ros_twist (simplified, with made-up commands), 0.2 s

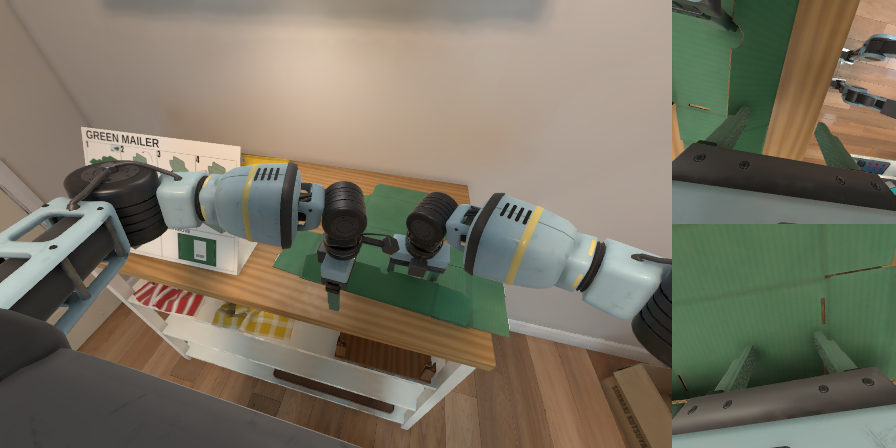R 547 -54 16, 11 0 -99, 1 -100 0, 80. L 459 90 53, 0 0 -100, -100 4 0, 90. Base. Head 15 44. Camera 156 21 532, 70 19 -69, 26 -97 0

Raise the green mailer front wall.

right_twist: {linear: {x: 0.000, y: 0.000, z: 0.000}, angular: {x: 0.00, y: 0.00, z: 0.00}}
right_gripper: {position: 0.080}
left_twist: {linear: {x: -0.119, y: 0.036, z: 0.061}, angular: {x: 0.00, y: 0.00, z: 0.00}}
left_gripper: {position: 0.091}
cmd_vel: {linear: {x: 0.000, y: 0.000}, angular: {z: 0.00}}
head: {pan: 0.00, tilt: 0.00}
